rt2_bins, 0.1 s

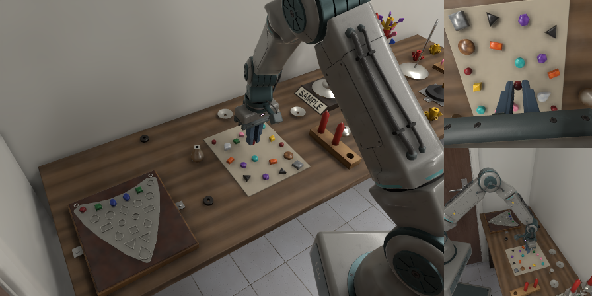R 256 -475 64, 1 0 -100, 88 47 0, 13. Base. Camera 381 229 746, -4 -70 -71, -100 3 2

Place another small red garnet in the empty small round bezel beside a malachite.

0 144 137 133 128 128 128 255 128 128 128
